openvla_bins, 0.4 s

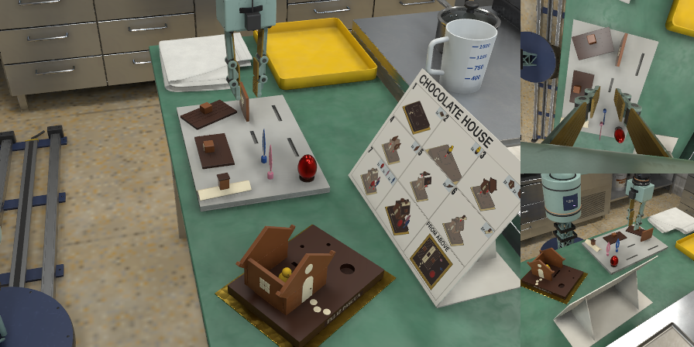R -32 -209 1511, 0 81 59, 95 -19 25, 38. Camera 909, 0 -80 -61

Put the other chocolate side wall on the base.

123 96 191 128 139 137 55
